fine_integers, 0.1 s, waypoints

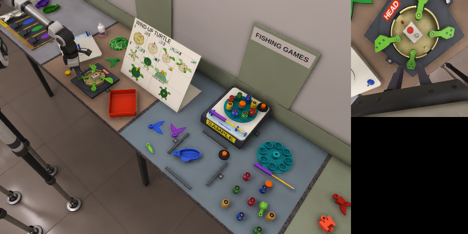R 543 15 53, 1 0 -100, -45 -89 -1, 34. Base. Camera 221 -1048 1036, 41 42 -81, 73 -68 1
54339,1459,5286,-30506,7305,-73,3417,0,0,0

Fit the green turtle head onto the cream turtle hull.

61951,6661,9286,-27759,14687,36,4864,0,-3,-1
